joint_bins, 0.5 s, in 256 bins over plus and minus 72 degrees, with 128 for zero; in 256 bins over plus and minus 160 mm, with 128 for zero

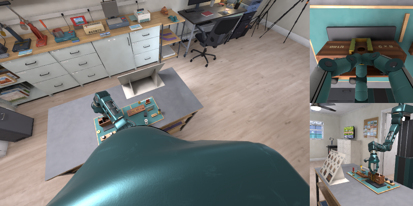R joints -19 27 76 29 -78 135, 524 209 121, -6 0 -100, -43 -90 3, 0, tips 0 -7 152, 7 4 152, -9 5 153. Torso joints 841. Base. Camera 92 -23 858, 46 -18 -87, -35 -94 0

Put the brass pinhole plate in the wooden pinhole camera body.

128 128 128 128 128 128 11 128 120 131 137 133 132 117 134 133 128 128 128 128
